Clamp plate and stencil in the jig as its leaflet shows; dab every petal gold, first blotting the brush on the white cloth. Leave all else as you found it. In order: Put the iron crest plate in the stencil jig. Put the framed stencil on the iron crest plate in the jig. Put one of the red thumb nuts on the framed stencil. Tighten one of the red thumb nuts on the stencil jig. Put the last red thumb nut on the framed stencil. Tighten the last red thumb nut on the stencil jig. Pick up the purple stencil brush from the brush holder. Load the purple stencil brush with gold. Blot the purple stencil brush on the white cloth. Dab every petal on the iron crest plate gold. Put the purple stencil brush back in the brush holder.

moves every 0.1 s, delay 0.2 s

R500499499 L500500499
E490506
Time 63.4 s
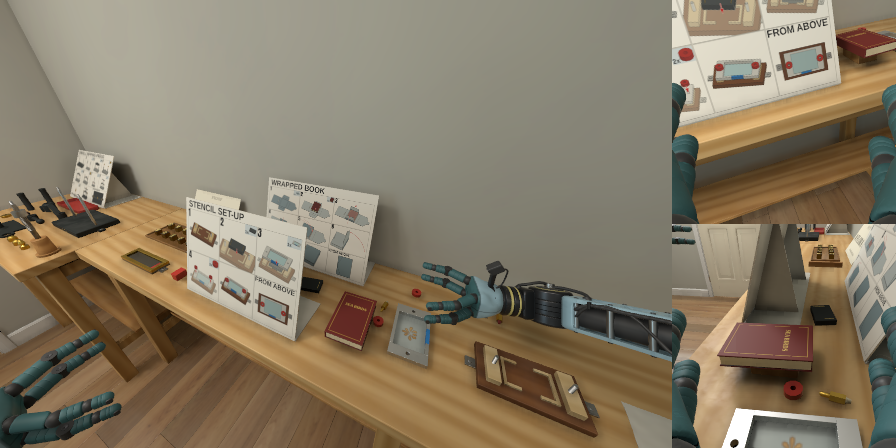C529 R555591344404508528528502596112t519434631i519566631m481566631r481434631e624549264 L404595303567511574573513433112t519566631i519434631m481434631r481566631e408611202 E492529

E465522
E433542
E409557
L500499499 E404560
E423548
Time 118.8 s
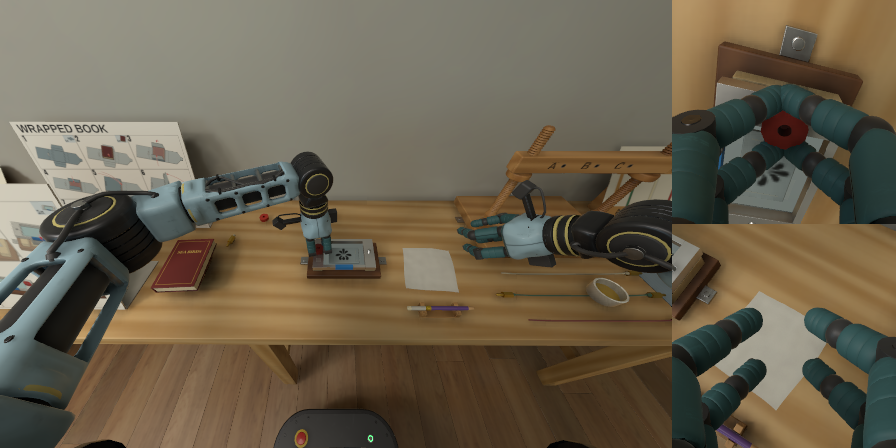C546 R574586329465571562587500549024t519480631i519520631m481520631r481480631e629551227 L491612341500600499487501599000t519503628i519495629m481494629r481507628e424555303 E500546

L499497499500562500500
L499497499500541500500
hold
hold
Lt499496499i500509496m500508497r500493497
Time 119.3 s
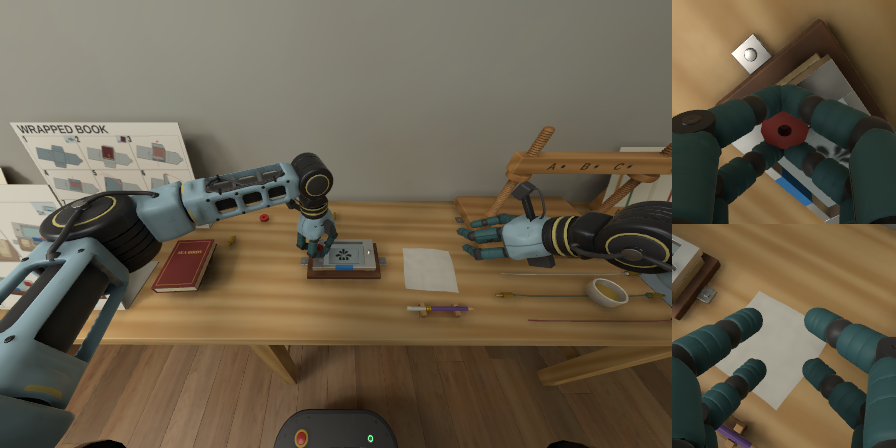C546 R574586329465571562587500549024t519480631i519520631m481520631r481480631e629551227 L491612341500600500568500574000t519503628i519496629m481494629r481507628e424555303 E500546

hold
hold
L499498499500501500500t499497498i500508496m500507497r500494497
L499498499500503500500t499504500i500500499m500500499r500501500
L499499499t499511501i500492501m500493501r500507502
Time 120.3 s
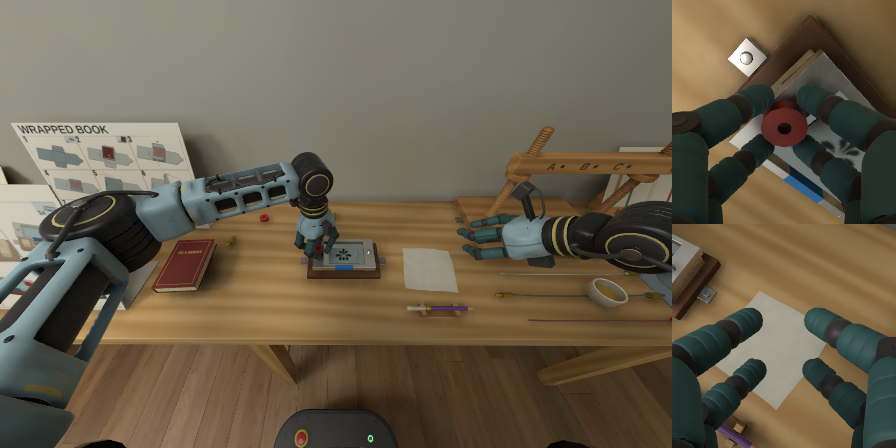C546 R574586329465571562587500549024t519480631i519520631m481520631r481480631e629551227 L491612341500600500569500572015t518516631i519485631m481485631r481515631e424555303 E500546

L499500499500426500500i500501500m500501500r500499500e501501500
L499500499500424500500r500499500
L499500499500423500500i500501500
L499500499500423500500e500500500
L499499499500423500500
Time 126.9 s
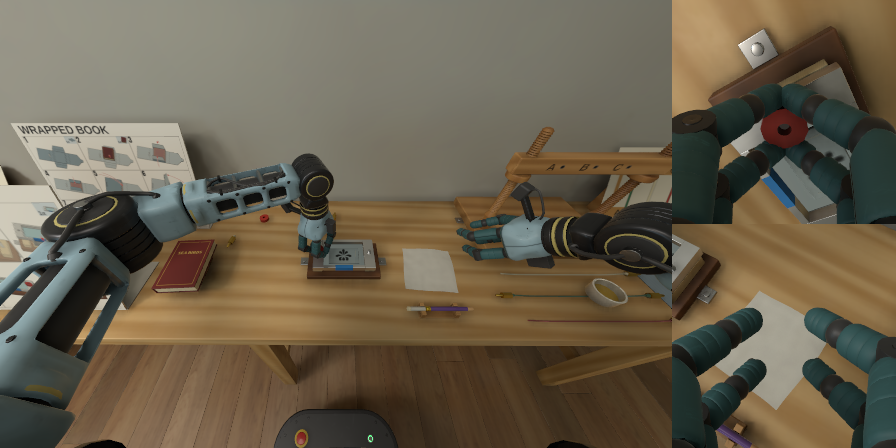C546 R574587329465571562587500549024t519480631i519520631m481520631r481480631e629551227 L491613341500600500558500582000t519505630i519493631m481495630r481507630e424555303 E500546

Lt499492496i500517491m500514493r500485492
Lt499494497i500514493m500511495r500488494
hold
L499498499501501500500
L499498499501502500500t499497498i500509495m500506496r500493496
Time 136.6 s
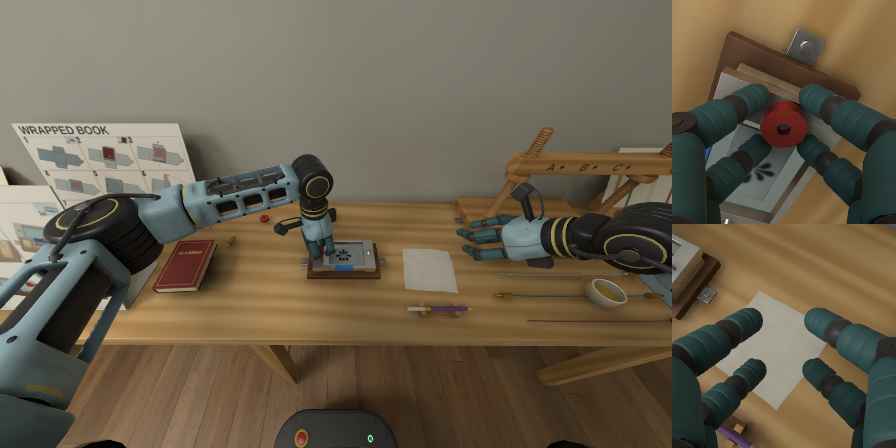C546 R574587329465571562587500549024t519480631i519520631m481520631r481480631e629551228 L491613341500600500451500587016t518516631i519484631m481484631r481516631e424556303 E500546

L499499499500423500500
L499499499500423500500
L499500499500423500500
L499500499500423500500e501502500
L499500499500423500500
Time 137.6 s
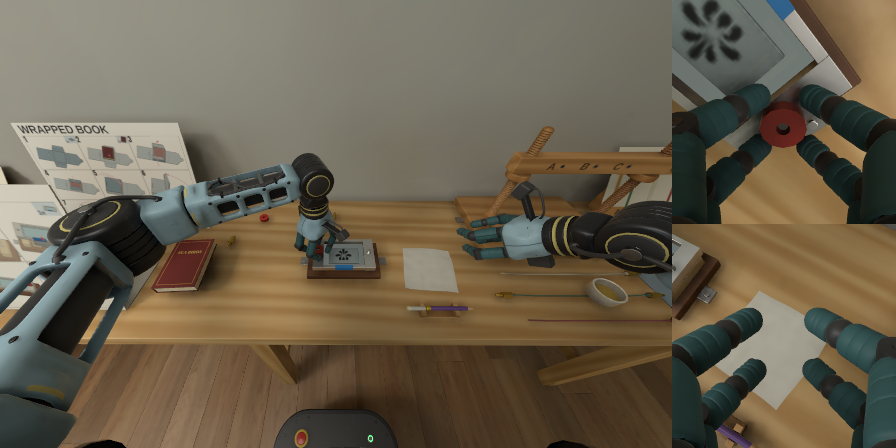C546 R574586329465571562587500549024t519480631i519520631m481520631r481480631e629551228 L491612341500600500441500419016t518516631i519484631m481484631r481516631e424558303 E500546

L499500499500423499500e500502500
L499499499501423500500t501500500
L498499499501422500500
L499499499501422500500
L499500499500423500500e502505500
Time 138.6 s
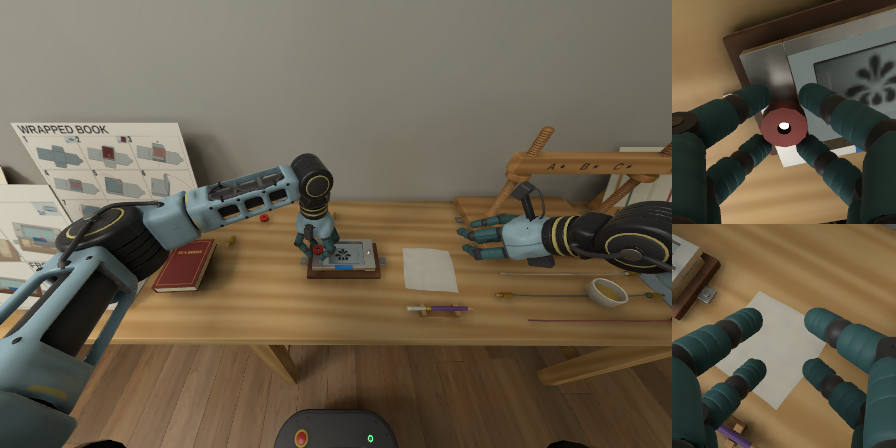C546 R574586329465571562587500549024t519480631i519520631m481520631r481480631e629551228 L491612341500600500599500489016t519516631i519484631m481484631r481516631e424561303 E500546

hold
hold
L499500499
Lt500495500i500505500m500505500r500495500
L499500499500503500500e501496501
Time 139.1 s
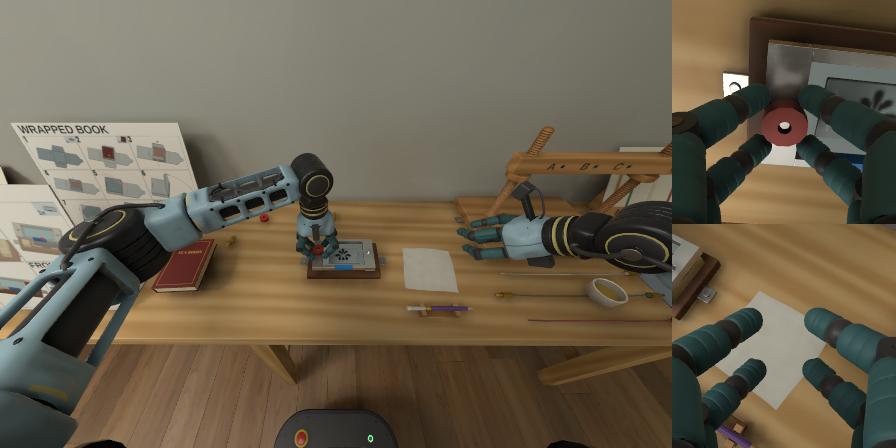C546 R574586329465571562587500549024t519480631i519520631m481520631r481480631e629551228 L491612341500600500600500509016t518516631i519484631m481484631r481516631e425561303 E500546

L499500499500506500500t500495500i500505500m500505500
L499500499500511500500t500499500i500505500m500505500r500495500
L499500499500518500500i500505500m500505500r500495500
L499500499500534500500i500505500m500505500
L500500499500551500500t500499500i500501500r500499500
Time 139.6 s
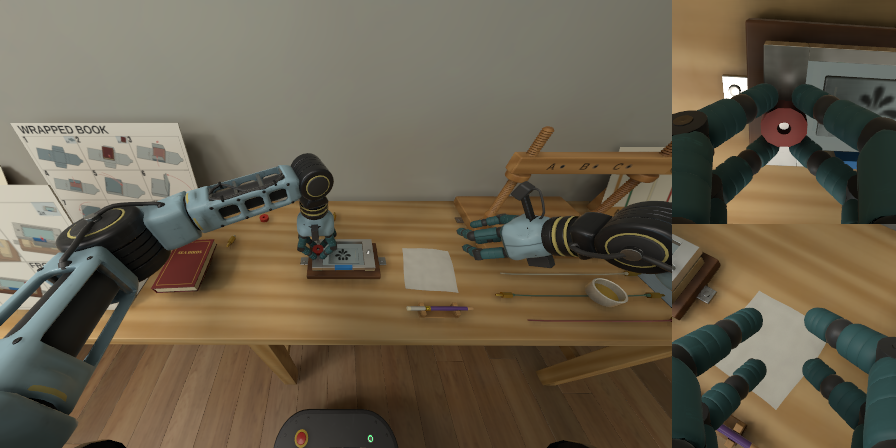C546 R574586329465571562587500549024t519480631i519520631m481520631r481480631e629551228 L491612341500600500600500503007t518512632i519489631m481490631r481511631e424560303 E500546

L500500499500564500500t500494497i500508496m500507496r500493496
L500500499500571500500t500489495i500515492m500514492r500485492e500494501
L500500499500574499500t500487494i500520490m500518490r500481490
L499499499500574499500
L499499499500575500500
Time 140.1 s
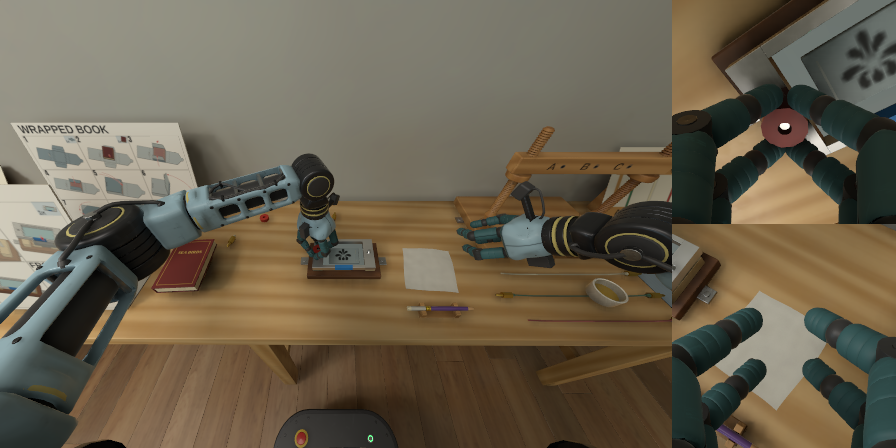C546 R574586329465571562587500549024t519480631i519520631m481520631r481480631e629551227 L491612341499600500579501438001t519509630i519492630m481494630r481508630e425560303 E500546

L500499498500575500500
L499498498500575500500e501496501
L499498498499575500500
L499498498499575500500
L499498498500575500500
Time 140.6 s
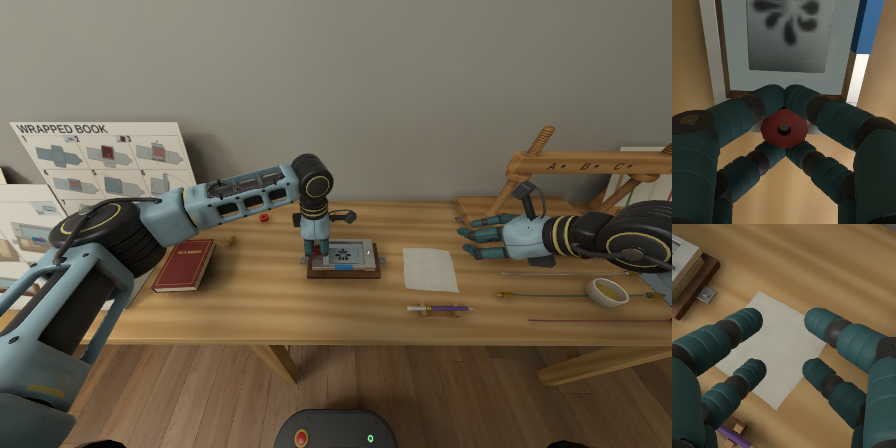C546 R574586329465571562587500549024t519480631i519520631m481520631r481480631e629551227 L491612341500600500493500400000t519506629i519494630m481495630r481507630e424558303 E500546

L499498498500575500500e501494501
L499498498500575500500
L499498498500575500500
L499498499500575500500
L499498499500575500500
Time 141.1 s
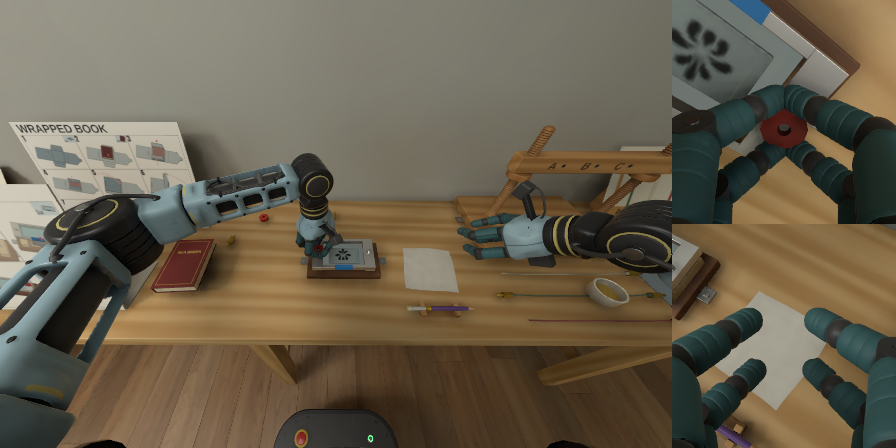C546 R574586329465571562587500549024t519480631i519520631m481520631r481480631e629551227 L491612341500600500414500450000t519505629i519495630m481495630r481507630e424557303 E500546

L499498499500575500500e502496501
L499498499500575500500
L499498499500575500500
L499498499500575500500
L499498499500575500500
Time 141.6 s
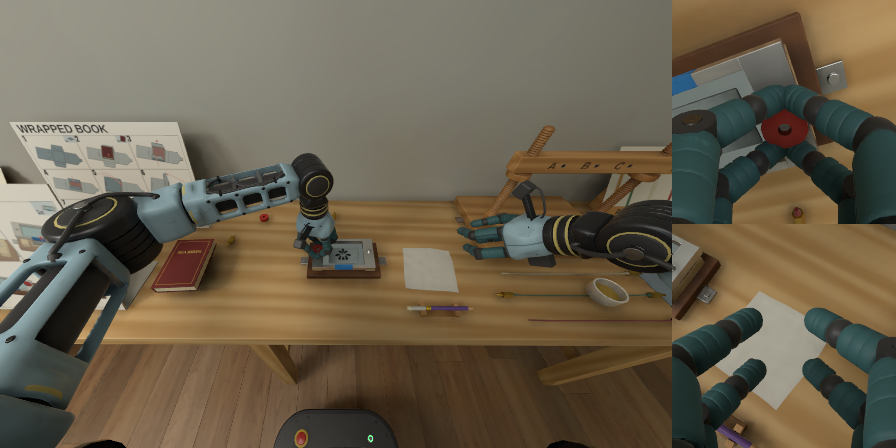C546 R574586329465571562587500549024t519480631i519520631m481520631r481480631e629551227 L491612341500600500410500543000t519505629i519495630m481495630r481507630e424556303 E500546

L498498499500575500500e500497500
L498498499500576500500
L498498499500576500500
L498498499501576500500
L499498500501576500500t499495498i500517491m500512493r500482491e500497500
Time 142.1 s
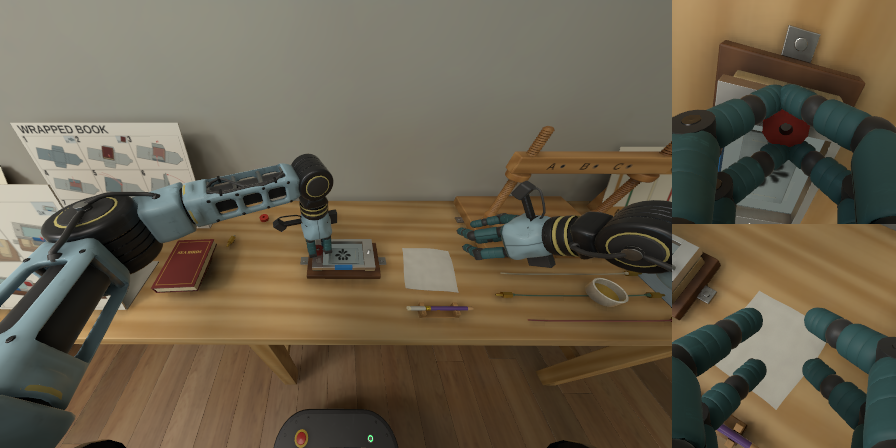C546 R574586329465571562587500549024t519480631i519520631m481520631r481480631e629551228 L491613341500600499485501599000t520503628i519494630m481499628r481507630e424556303 E500546

L499498500501572500500
L499498500500554500500
L499498500500533500500t498496498i500520490r500479490
Lt498496498
hold
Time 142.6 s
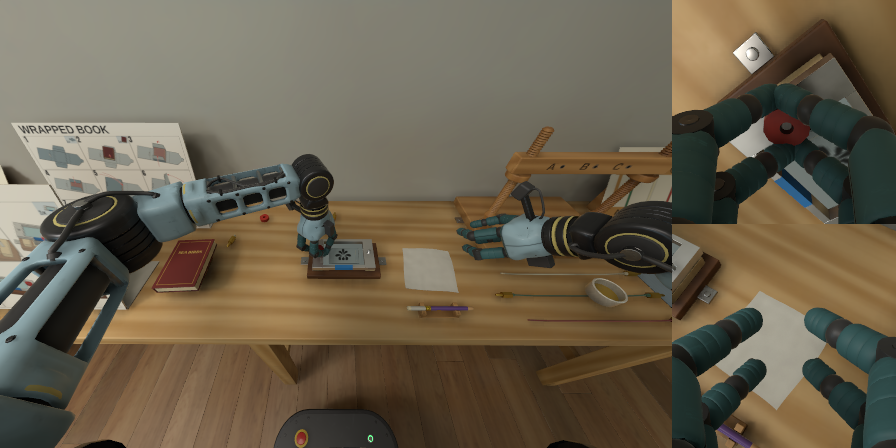C546 R574586329465571562587500549024t519480631i519520631m481520631r481480631e629551228 L491613341500600500567500575000t520501627i519492631m481502627r481509631e424555303 E500546

Lt498496498r500478489
hold
Lt499496498
Lt499502500i500514493m500502498r500484492
Lt499512503i500500498m500488503r500498497
Lt498519504i500490499m500479504r500508498
Lt498520504i500487500m500477504r500509499
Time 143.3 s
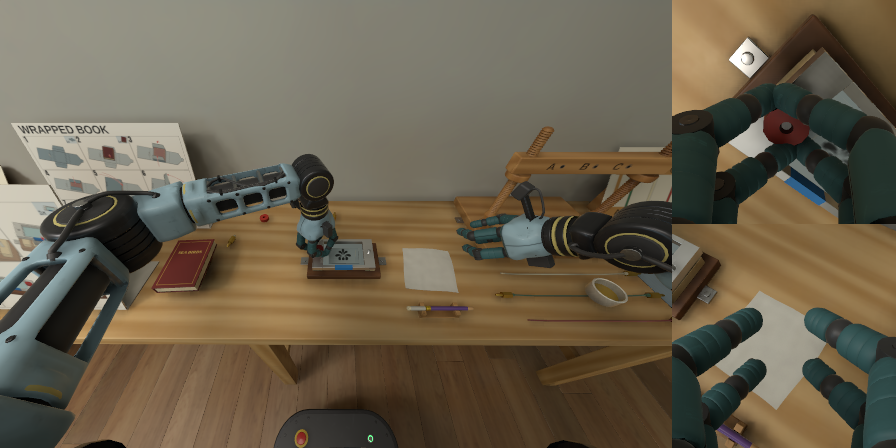C546 R574586329465571562587500549024t519480631i519520631m481520631r481480631e629551228 L491613341500600500573500569000t521501627i519491632m481502627r481511632e424555303 E500546

Lt499517503i500488500m500474505
Lt499506501m500479503
Lt499500500i500498500m500494501
Lt500498500i500501500m500502500
Lt500498500
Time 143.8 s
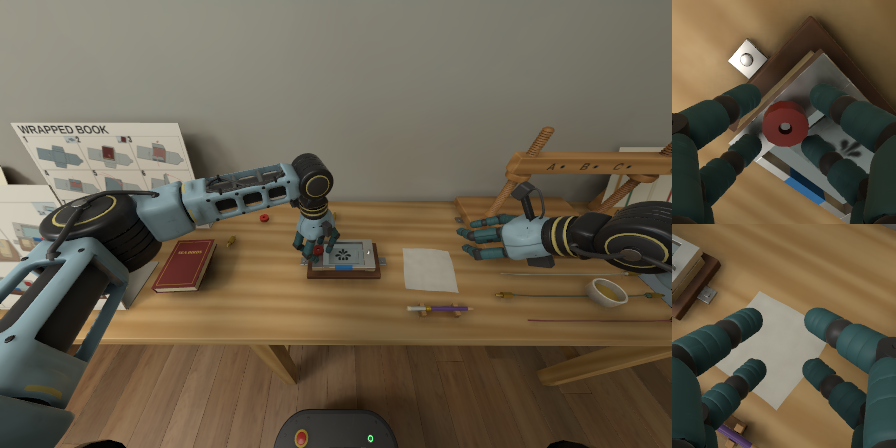C546 R574586329466571562587499549024t519480631i519520631m481520631r481480631e629551228 L491612341500600500573500568028t519523631i519478631m481475631r481520631e424555303 E500546

L500498499
L499493499m500502500
L499486499
L499476499
L499469499
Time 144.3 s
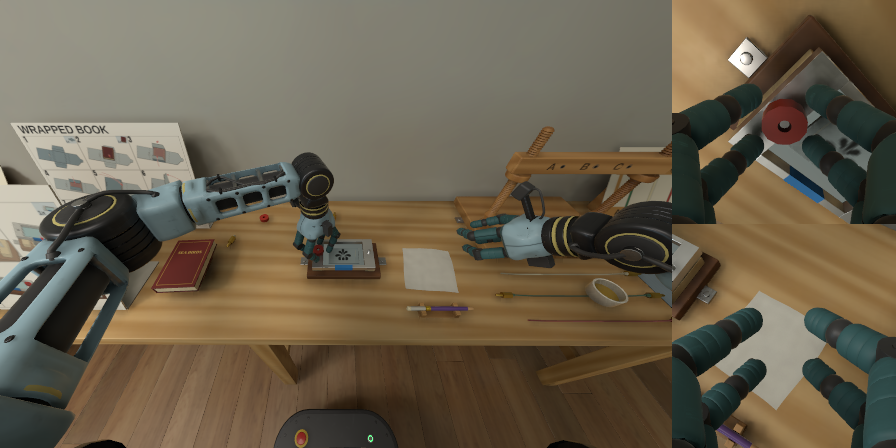C546 R574586329465571562587500549024t519480631i519520631m481520631r481480631e629551227 L491612341500600500573500568025t518520631i519479631m481479631r481520631e424555303 E500546

L499469499
L499473499e501486500
L499482499
L499490499
hold
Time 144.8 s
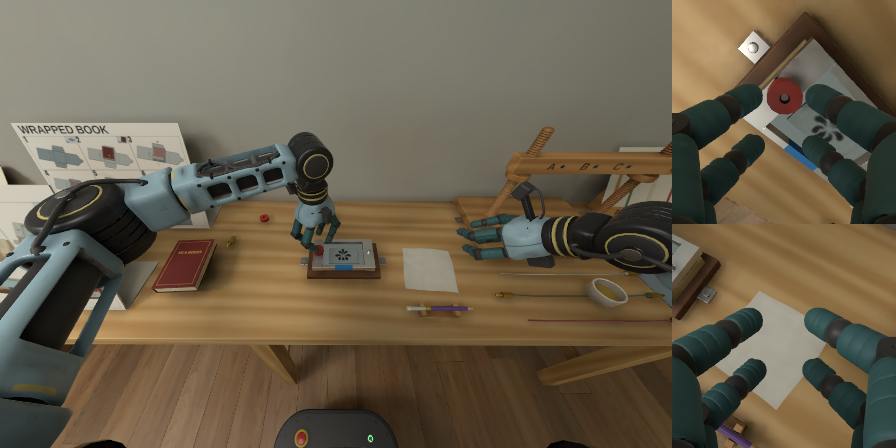C546 R574586329465571562587500549024t519480631i519520631m481520631r481480631e629551228 L491602341500600500573500568025t518520631i519480631m481479631r481520631e424551303 E500546

hold
hold
L494495499501497500500t500506500i500495500m500495500r500506500
L488491499501492501500t500509500i500491500m500491500r500509500
L481489500502482502500
L475491500503472503500
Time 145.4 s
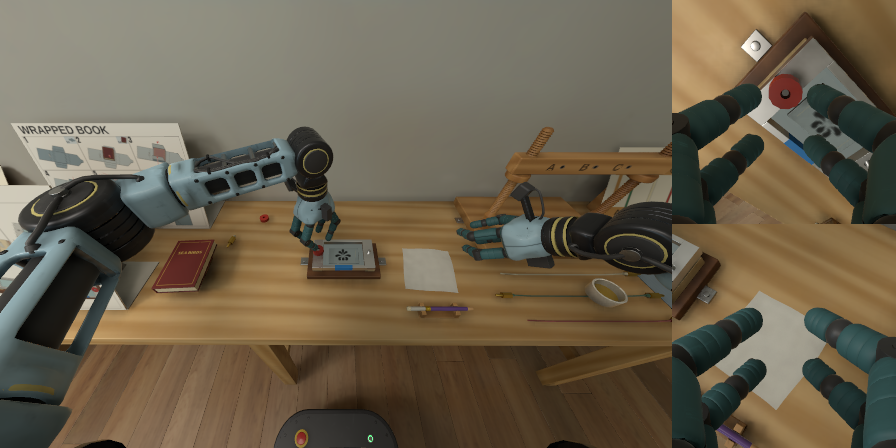C546 R574587329465571562587500549024t519480631i519520631m481520631r481480631e629551227 L490600341500600500572500569029t518523631i519478631m481478631r481523631e424549303 E500546

L471493500504460506500
L468494501504450508500e490491496
L468496504503442510500
L468497507502438511500
L470498510500436511500
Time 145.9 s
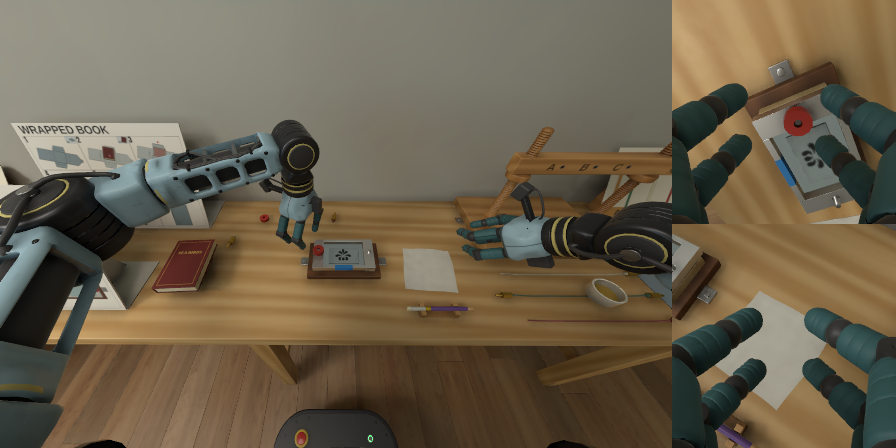C546 R574587329465571562587500549024t519480631i519520631m481520631r481480631e629551228 L481597342493600503536500593042t518529631i519471631m481471631r481529631e419547302 E500546

L472500512499435511500
L475501515497435511500e519499507
L477502517495435511500e523494507
L479502519493435510500e527493507
L480501520492435508500
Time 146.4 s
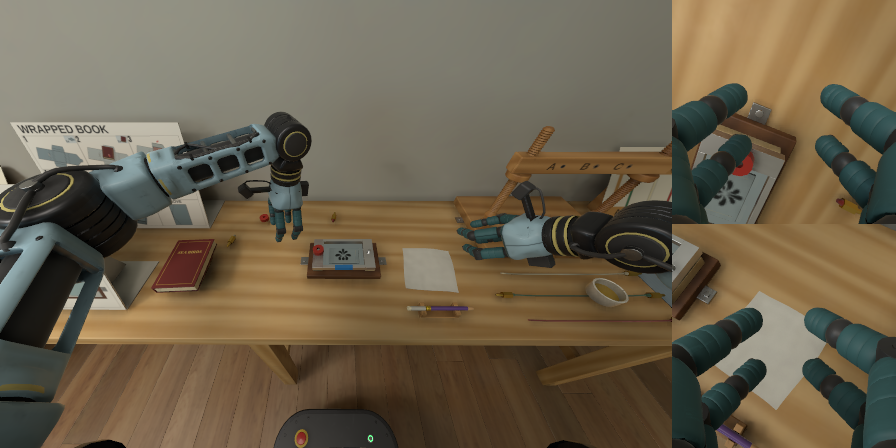C546 R574586329466571562587499549024t519480631i519520631m481520631r481480631e629551228 L470596346481598490454501589042t518529631i519471631m481470631r481529631e421546302 E500546

L481501520491435506500
L482502520491435505500
L482504520490435503500
L483504519490436501500
L485504517491444500500
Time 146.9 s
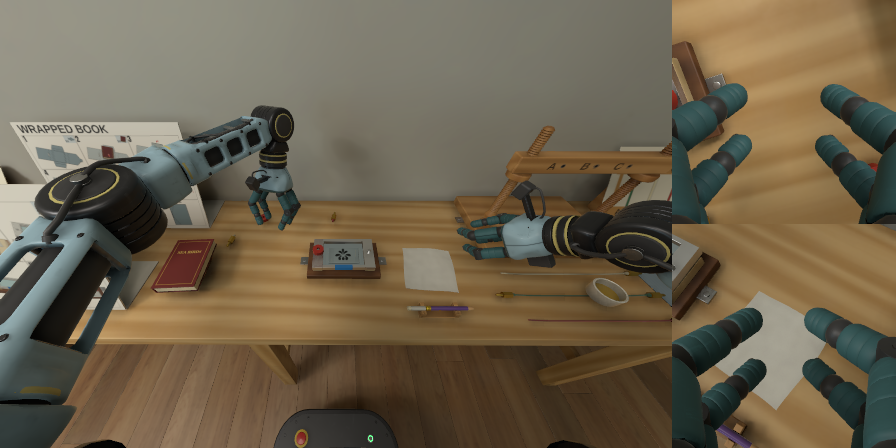C546 R574586329466571562587499549024t519480631i519520631m481520631r481480631e629551227 L463597353492593465403501524042t518529631i519471631m481470631r481529631e431546304 E500546

L487503512493453498500e539508502
L491502506495468498500e525505501
L494500502498481499500e509502500
L497500499
hold
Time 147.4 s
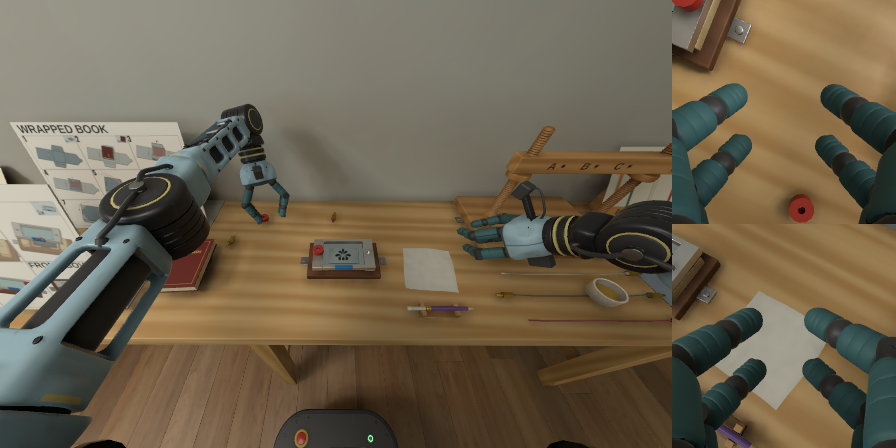C546 R574586329466571562587500549024t519480631i519520631m481520631r481480631e629551227 L459598359519589458408501460042t518529631i519471631m481470631r481529631e444550306 E500546

L499500498500499500500
hold
hold
hold
hold
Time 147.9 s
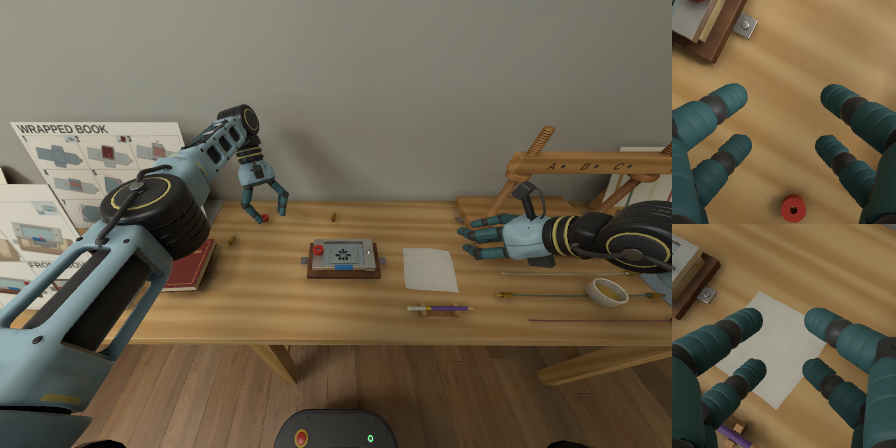C546 R574586329465571562587500549024t519480631i519520631m481520631r481480631e629551227 L459598360521588458411500455042t518529631i519471631m481470631r481529631e444550306 E500546

Le495500500
L498500496501496501500
Re500499502 L498501493502490501500e444500495
L497501490503481502500
L497501487504471502500
L498502483505460504500
L499502482506451505500
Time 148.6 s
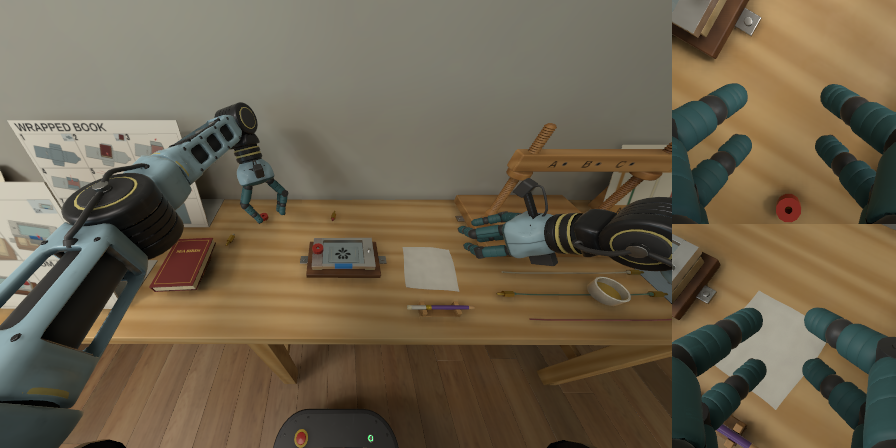C546 R574585329465571562587500549024t519480631i519520631m481520631r481480631e629550227 L459597359522590462414500449042t518529631i519471631m481470631r481529631e431549305 E500546

L499501481506444507500
L500501480505440508500e446495468
L500502479504439509500e455492468
L499503482502440507500e466490473
L491505503501444498500
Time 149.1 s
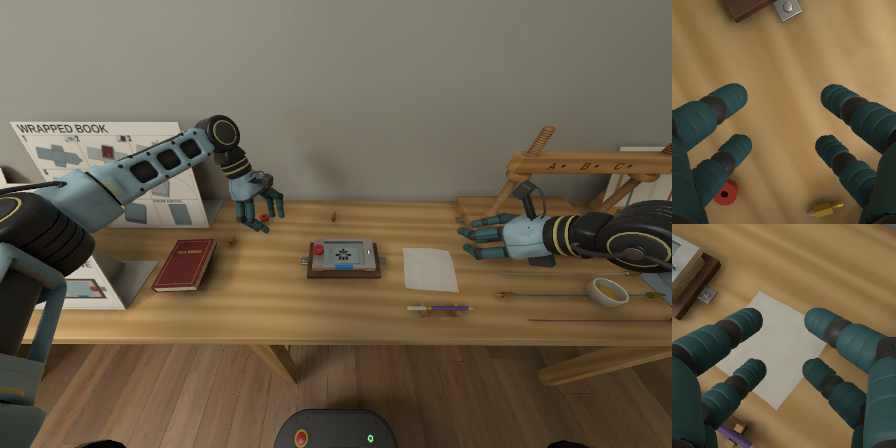C546 R574586329465571562587500549024t519480631i519520631m481520631r481480631e629550227 L459599354530594486458500409043t518529631i519471631m481470631r481529631e405550295 E500546

L482507526502447488500
L475509544506448479500
L472512551511447475500
L473513551516447475500
L475515549519449477500
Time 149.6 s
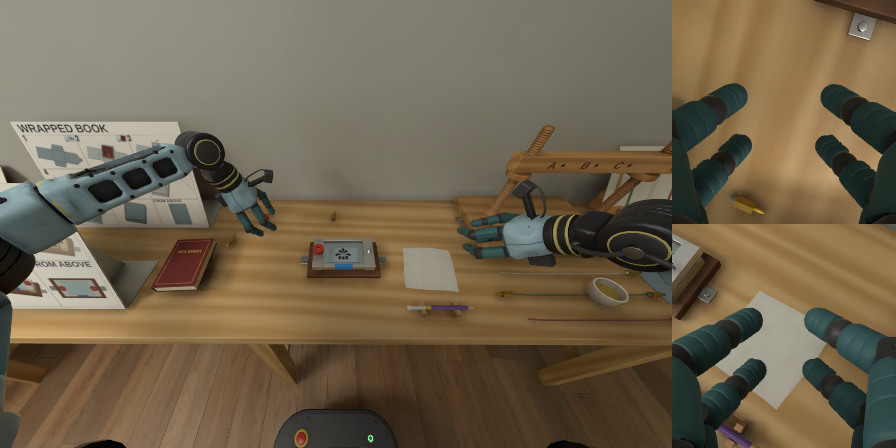C546 R574586329465571562587500549024t519480631i519520631m481520631r481480631e629550228 L456601358534593511530501405043t518529631i519471631m481470631r481529631e395549287 E500546

L479516544519454481500e490512487
L484518539518461485500e496509494
L490520530515471489500
L495520522512479493500
L499514513508488496500
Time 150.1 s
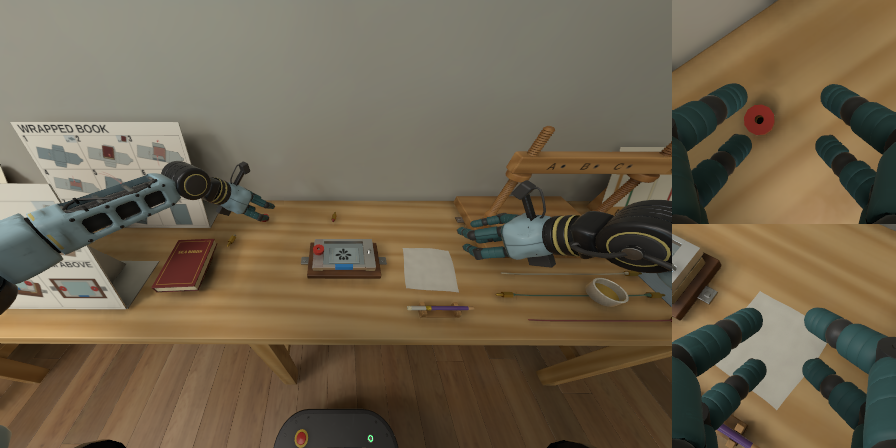C546 R574586329466571562587499549024t519480631i519520631m481520631r481480631e629550228 L447607377537576553582500442043t518529631i519471631m481470631r481529631e390555281 E500546

hold
L500503502503497499500
hold
hold
hold
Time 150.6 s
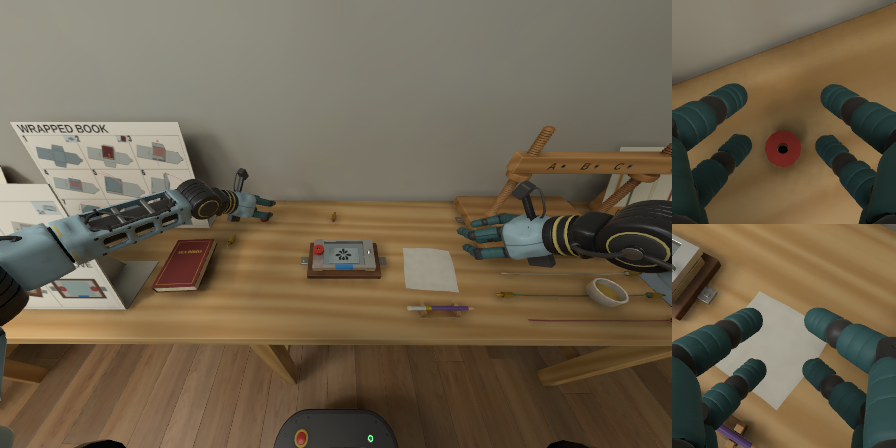C546 R574586329466571562587499549024t519480631i519520631m481520631r481480631e629550228 L446612383531567567591500458043t518529631i519471631m481470631r481529631e391557282 E500546

hold
hold
hold
L500499499
L501499499
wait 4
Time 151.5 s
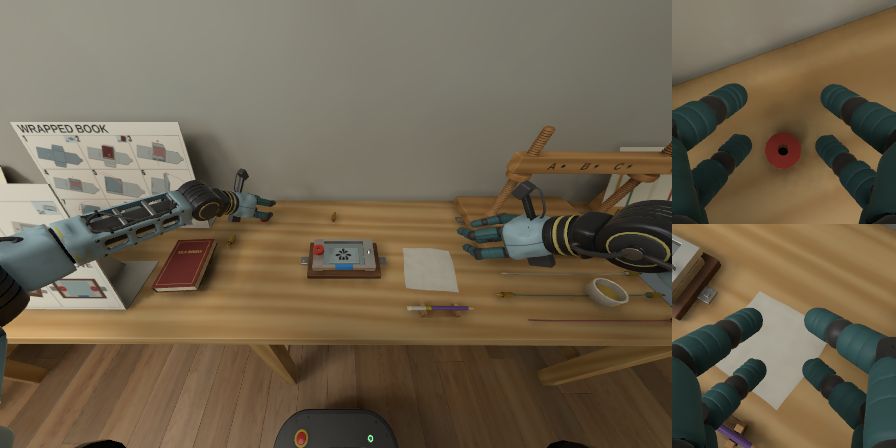C546 R574586329466571562587499549024t519480631i519520631m481520631r481480631e629550228 L446612383531567568591500459043t518529631i519471631m481470631r481529631e391558282 E500546

L500506499
L499513499
L499519499
L499520499
L500515499
hold
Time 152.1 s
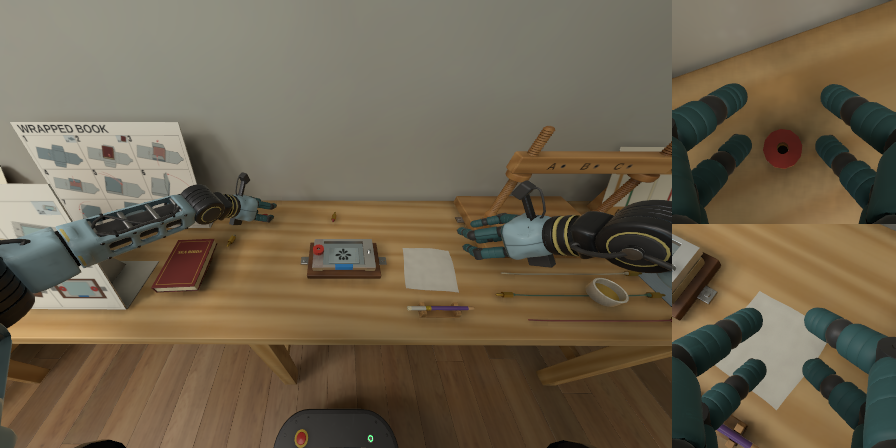C546 R574586329466571562587499549024t519480631i519520631m481520631r481480631e629550228 L446616383531567568591500459043t518529631i519471631m481470631r481529631e391559282 E500546

hold
hold
hold
Lt500494500i500506500m500507500r500494500
Lt500498500i500502500m500503500r500498500
Lt500494498i500509498m500510498r500491498
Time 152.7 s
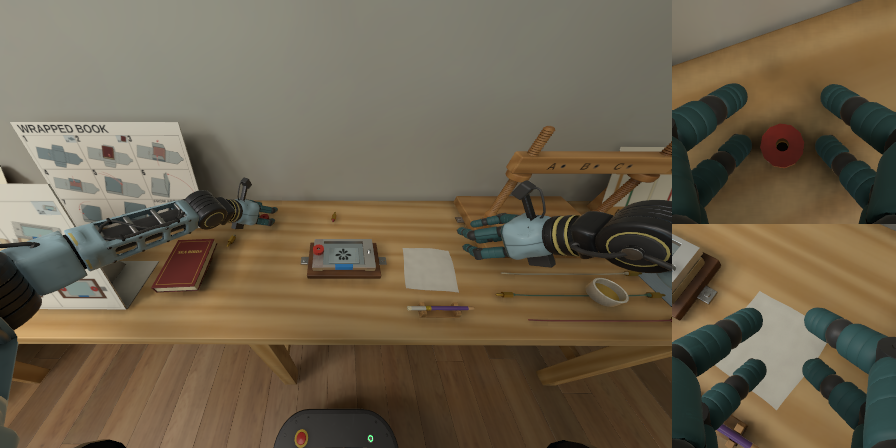C546 R574586329466571562587499549024t519480631i519520631m481520631r481480631e629550228 L446619383531567568591500459042t518529631i519471631m481470631r481529631e392560282 E500546

Lt500494500i500505500m500506500r500495500
Lt500495500r500495500
Lt500497501i500503501m500504501r500496501
Lt500496500i500504500r500496500
Lt500498499i500502499m500504499r500497499
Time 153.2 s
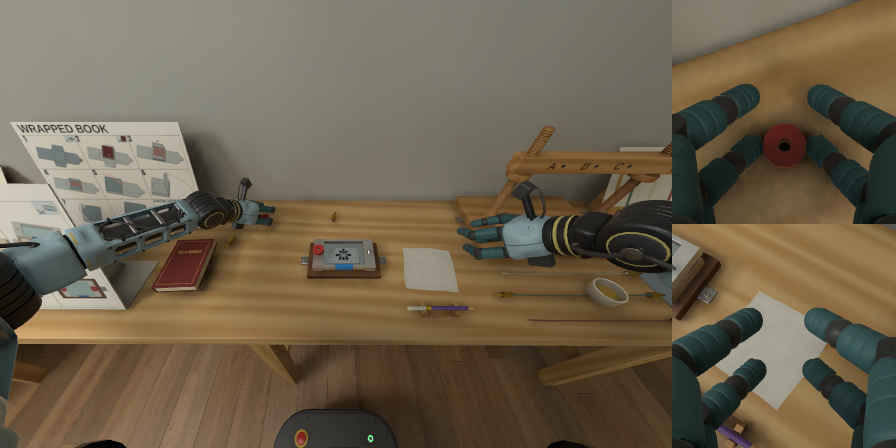C546 R574586329466571562587499549024t519480631i519520631m481520631r481480631e629550228 L446619383531567568591500459027t518521631i519478631m481479631r481522631e392560282 E500546

Lt500494498i500509497m500511496r500490497
Lt500491496i500515494m500518492r500483493
Lt500490496i500516494m500520492r500480492
hold
L499498499t500497499i500505498r500481493
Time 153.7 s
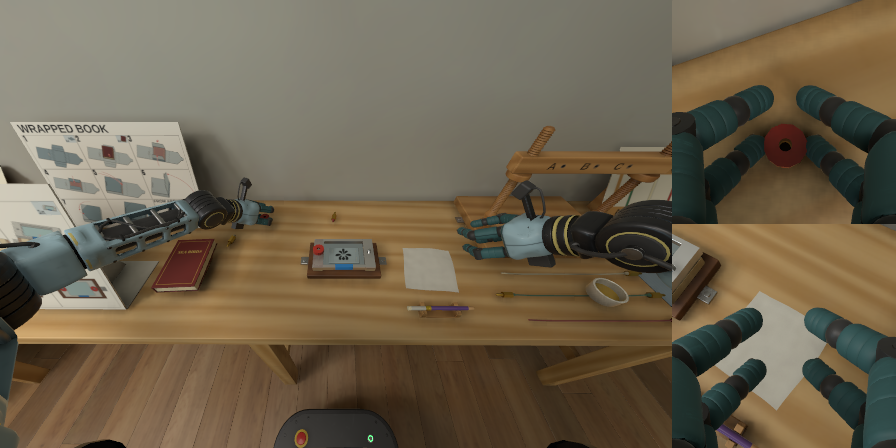C546 R574586329466571562587500549024t519480631i519520631m481520631r481480631e629550228 L446619383531567568591500459008t518513628i519489628m481482631r481521631e392560282 E500546

L499491499t500508504i500488506m500501500r500497500
L499480499i500487506m500501501
L500466499r500496500
L500456499500501500500t500503501m500503500r500494500e496483498
L500456499e496481498
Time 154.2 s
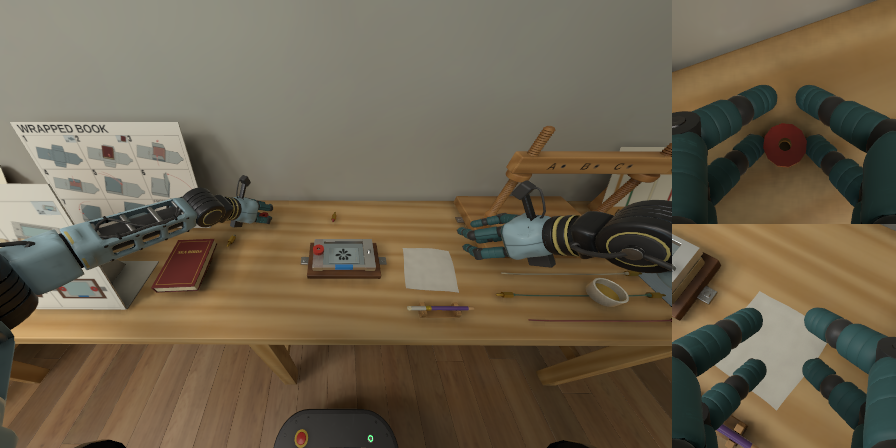C546 R574586329466571562587500549024t519480631i519520631m481520631r481480631e629550227 L446616383530567568591500459013t518516630i519486630m481480632r481521631e392560282 E500546

L500462499m500505499r500494499e497485498
L500475499r500493498
L500486499m500506498
Lm500507498r500493498
Lm500508498r500493498
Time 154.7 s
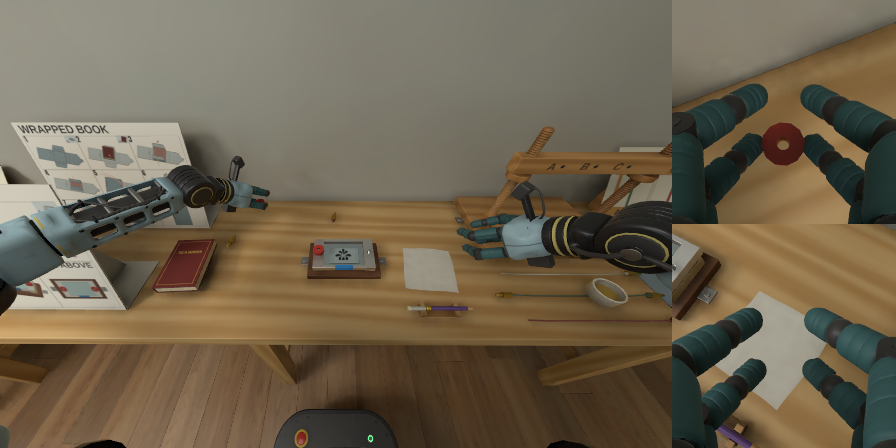C546 R574586329465571562587500549024t519480631i519520631m481520631r481480631e629550228 L446603383531567568591500458018t518517631i519483631m481479632r481520632e390555281 E500546

Lr500492497
Lm500509497
L501498499
L506494496m500510497r500491497
L514490492500501500500m500510497
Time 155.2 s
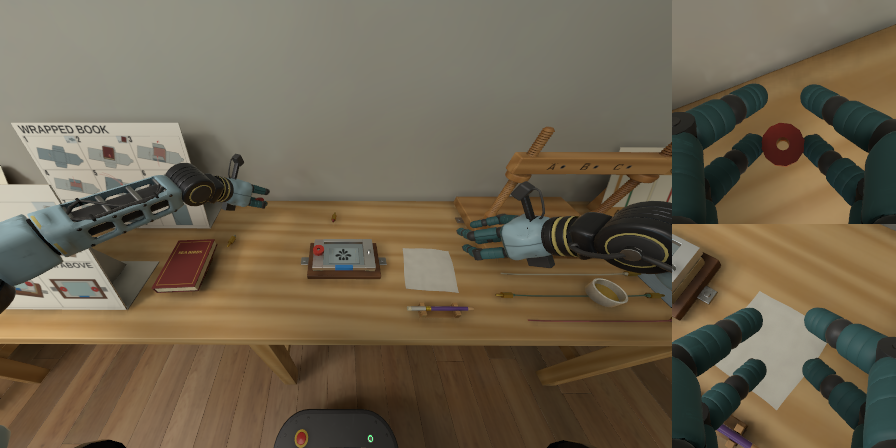C546 R574586329466571562587500549024t519480631i519520631m481520631r481480631e629550228 L446602383531567567591500458019t518517631i519483631m481480632r481520632e390554281 E500546

L530488483500503500500r500490497
L545489476500506500500m500511496
L559492468500508500500e507496509
L568494464500510500500r500489496
L573496461500512499500m500511496r500488496
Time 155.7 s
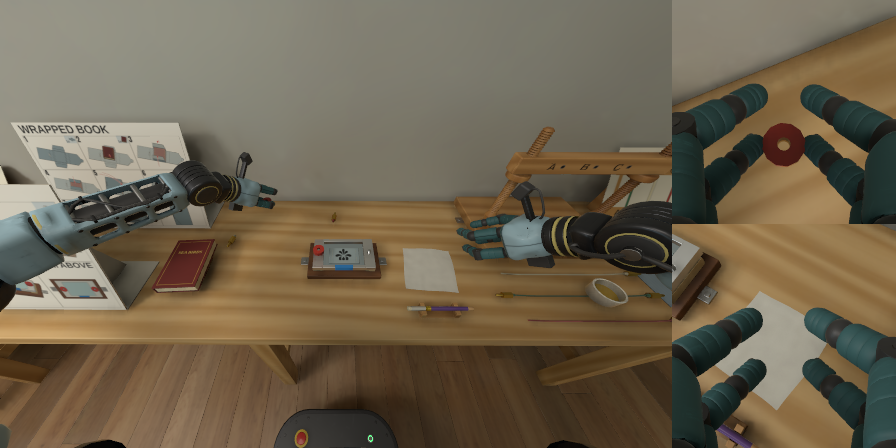C546 R574586329466571562587499549024t519480631i519520631m481520631r481480631e629550228 L455599379533567566589500455019t518517631i519483631m481480632r481520632e390554281 E500546

L575496460500513499500m500512496
L575497459500514499500
L576496459500514499500m500513496r500487496e524501522
L576496459500514499500e529502524
Re500499501 L576496459500514499500e535500526
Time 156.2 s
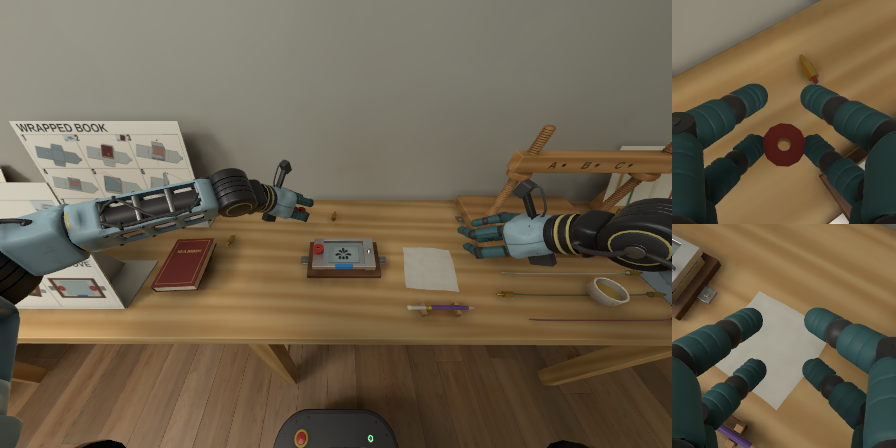C546 R574585329466571562587499549024t519480631i519520631m481520631r481480631e629550228 L483596364543567561582500442019t518517631i519483631m481480631r481520632e395553287 E500546

L576498459500513499500r500486495e538504526
L575501459500512499500m500514495e543506526
L569507462500510499500r500485495e543509523
L561514466500508499500m500515495e540512519
L543519475e532513513
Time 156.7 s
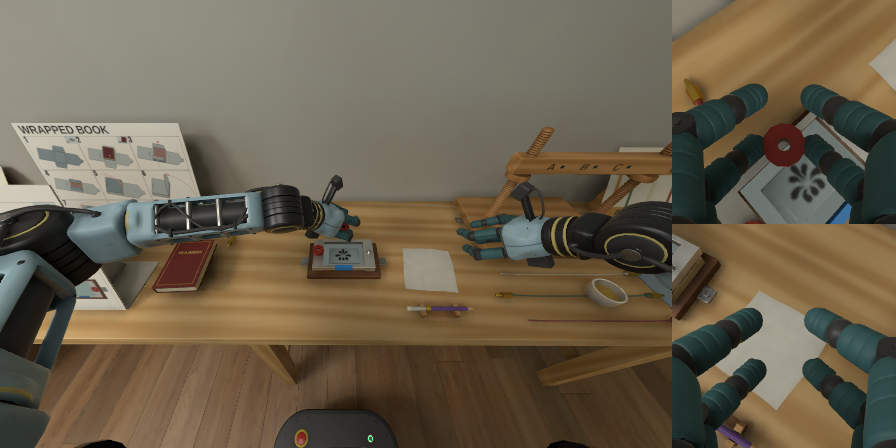C546 R574587329466571562587500549024t519480631i519520631m481520631r481480631e629551228 L511597349553567553571499429019t518517631i519483631m481480631r481520631e408555296 E500546

L526522484r500484494
L511517492m500516495
hold
L500504498r500483494
Lm500517494
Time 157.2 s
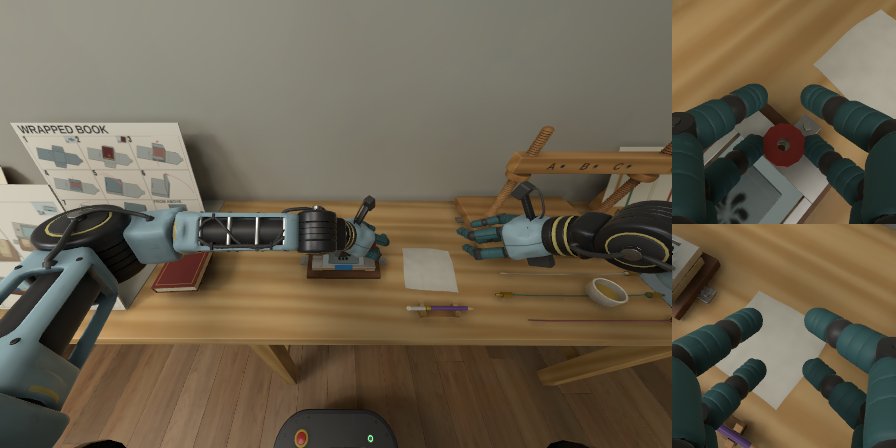C546 R574586329466571562587500549024t519480631i519520631m481520631r481480631e629551228 L525604342556566550567499426019t518517631i519483631m481480631r481520631e419559301 E500546

hold
Lr500482494
L499500499500501500500m500518494
L498502501
L498504502r500481493
L498506502m500519493
L499507501
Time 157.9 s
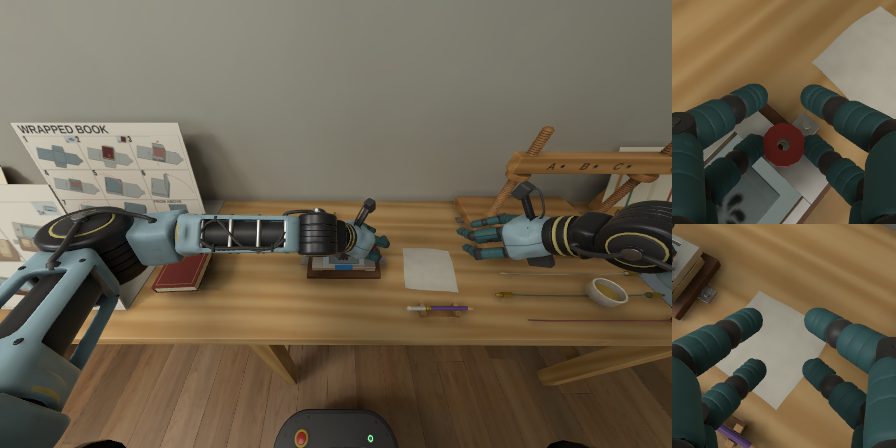C546 R574586329465571562587500549024t519480631i519520631m481520631r481480631e629551228 L525604342556566549566499425019t518517631i519483631m481481632r481519632e419560301 E500546

L499508500
L499508499m500520493r500480492
hold
hold
L499501499r500479492
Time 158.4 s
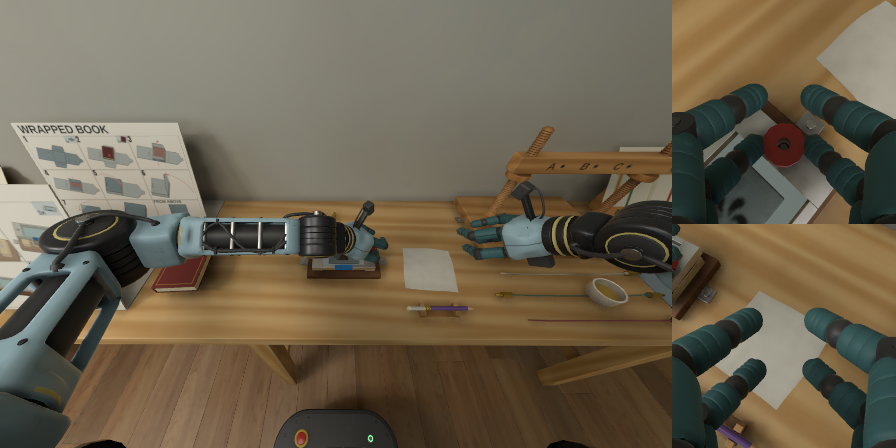C546 R574586329465571562587500549024t519480631i519520631m481520631r481480631e629551228 L525607342557566549566499425019t518517631i519483631m481481632r481519632e419561301 E500546

Lm500521492
hold
Lr500478491
Lt500507500i500494500m500515493r500484493
Lt500510500i500490500m500511494r500489494
Lm500510494r500490494
Lm500508495r500492494
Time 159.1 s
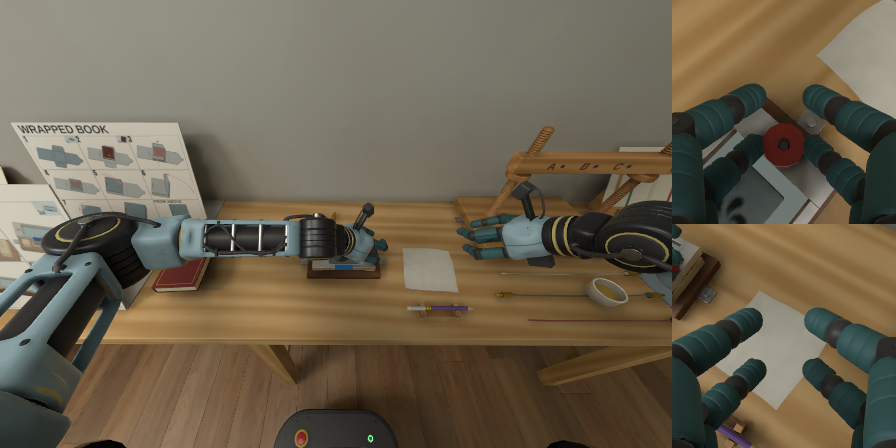C546 R574586329465571562587500549024t519480631i519520631m481520631r481480631e629551228 L525608342557566549566499425024t518520631i519480631m481480631r481519631e420562301 E500546

Lm500507496r500493496
Lm500506497r500494497
Lm500505498r500495498
Lm500503498r500496498
L499498499499499501500m500502499r500498499
L499496500494494507500m500501500r500499500
L500495500487488514500m500500501r500500501
L500494500481481519500m500499501r500501501e542474514
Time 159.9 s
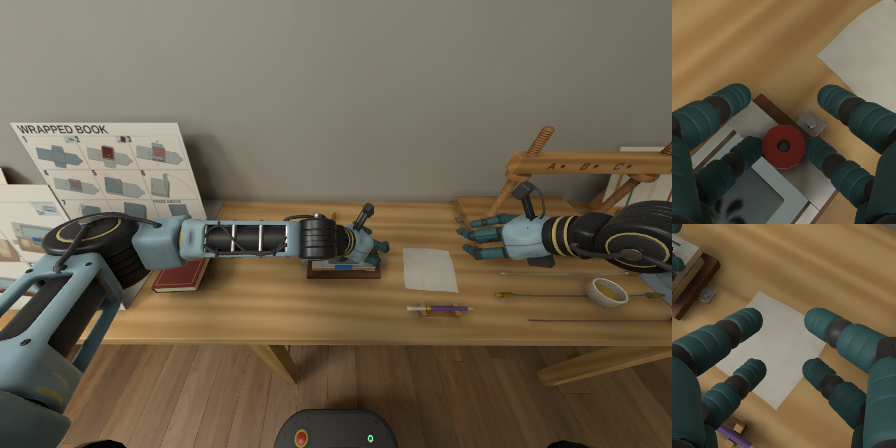C546 R574586329465571562587500549024t519480631i519520631m481520631r481480631e629551227 L525608342556566549566499425038t518527631i519473631m481479629r481520629e420562301 E500546

L500495500477475520500m500498501r500501500
L500497499474470519500m500495501r500502500
L499498498472466517500m500495501
L498500496471464515500r500503501
L498501495470464512500r500503501
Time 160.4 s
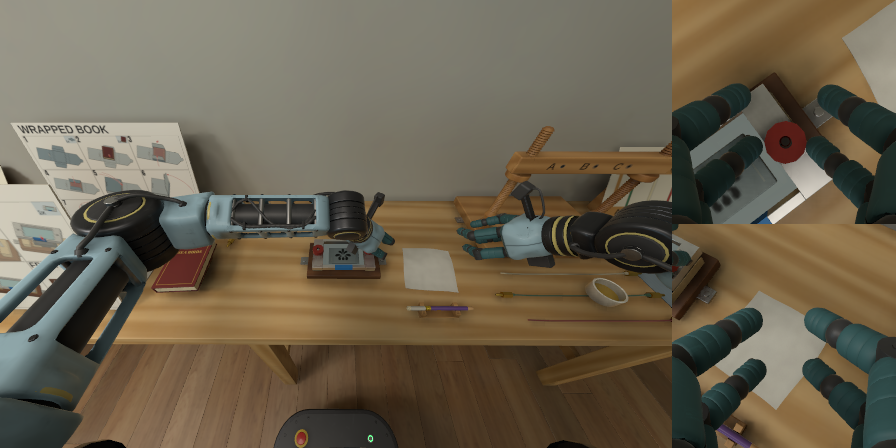C546 R574586329466571562587500549024t519480631i519520631m481520631r481480631e629551228 L525608343530586542582499443039t518527631i519473631m481477630r481523630e433555305 E500546

L499503495469465509500r500503501
L499505496470467506500
L499507496478471503500
L499509497487476501500
L499507498
